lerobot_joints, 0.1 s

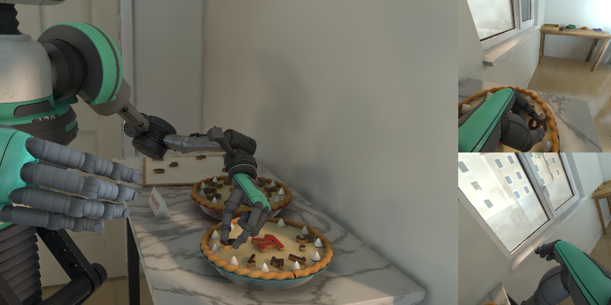R joints -10 43 42 134 -96 61 -124, 420 -285 326, 35 85 -39, 93 -35 7, 96, tips 15 -12 123, 21 106 124, 4 106 125, -13 107 122, -28 104 102. L joints 12 47 -18 115 75 -59 19, 428 122 74, -22 -57 -79, -94 35 1, 7, tips 15 -31 124, 16 -60 126, 7 -45 64, -10 -43 57, -22 -41 52. Torso joints 307. Base. Camera 704 -654 473, -34 90 -27, 93 36 3
{"right_j1.pos": -10.0, "right_j2.pos": 42.7, "right_j3.pos": 41.5, "right_j4.pos": 133.9, "right_j5.pos": -95.6, "right_j6.pos": 61.3, "right_j7.pos": -123.7, "right_grip.pos": 100, "right_thumb_x.pos": 14.9, "right_thumb_y.pos": -12.0, "right_thumb_z.pos": 123.1, "right_index_x.pos": 21.1, "right_index_y.pos": 105.6, "right_index_z.pos": 124.2, "right_middle_x.pos": 3.9, "right_middle_y.pos": 106.3, "right_middle_z.pos": 125.3, "right_ring_x.pos": -12.5, "right_ring_y.pos": 106.7, "right_ring_z.pos": 121.6, "right_little_x.pos": -28.1, "right_little_y.pos": 104.4, "right_little_z.pos": 102.2, "left_j1.pos": 12.2, "left_j2.pos": 46.9, "left_j3.pos": -17.8, "left_j4.pos": 115.2, "left_j5.pos": 74.6, "left_j6.pos": -58.6, "left_j7.pos": 18.7, "left_grip.pos": 7, "left_thumb_x.pos": 15.4, "left_thumb_y.pos": -31.0, "left_thumb_z.pos": 124.0, "left_index_x.pos": 15.5, "left_index_y.pos": -60.1, "left_index_z.pos": 125.6, "left_middle_x.pos": 6.7, "left_middle_y.pos": -44.9, "left_middle_z.pos": 64.1, "left_ring_x.pos": -9.7, "left_ring_y.pos": -42.8, "left_ring_z.pos": 57.3, "left_little_x.pos": -21.9, "left_little_y.pos": -41.4, "left_little_z.pos": 52.0, "t1.pos": 307.0, "forward.pos": 0.0, "left.pos": 0.0, "turn_left.pos": 0.0}

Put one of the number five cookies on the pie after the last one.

{"right_j1.pos": -10.0, "right_j2.pos": 42.7, "right_j3.pos": 41.5, "right_j4.pos": 133.8, "right_j5.pos": -95.6, "right_j6.pos": 61.2, "right_j7.pos": -123.8, "right_grip.pos": 100, "right_thumb_x.pos": 14.9, "right_thumb_y.pos": -12.0, "right_thumb_z.pos": 123.1, "right_index_x.pos": 21.1, "right_index_y.pos": 105.6, "right_index_z.pos": 124.2, "right_middle_x.pos": 3.9, "right_middle_y.pos": 106.3, "right_middle_z.pos": 125.3, "right_ring_x.pos": -12.6, "right_ring_y.pos": 106.7, "right_ring_z.pos": 121.6, "right_little_x.pos": -28.1, "right_little_y.pos": 104.3, "right_little_z.pos": 102.2, "left_j1.pos": 12.7, "left_j2.pos": 46.4, "left_j3.pos": -18.5, "left_j4.pos": 114.8, "left_j5.pos": 73.8, "left_j6.pos": -58.7, "left_j7.pos": 18.7, "left_grip.pos": 0, "left_thumb_x.pos": 16.3, "left_thumb_y.pos": -38.2, "left_thumb_z.pos": 122.1, "left_index_x.pos": 16.5, "left_index_y.pos": -53.6, "left_index_z.pos": 123.9, "left_middle_x.pos": 6.7, "left_middle_y.pos": -44.9, "left_middle_z.pos": 64.0, "left_ring_x.pos": -9.8, "left_ring_y.pos": -42.9, "left_ring_z.pos": 57.3, "left_little_x.pos": -21.5, "left_little_y.pos": -41.3, "left_little_z.pos": 52.5, "t1.pos": 307.0, "forward.pos": 0.0, "left.pos": -0.1, "turn_left.pos": 0.0}
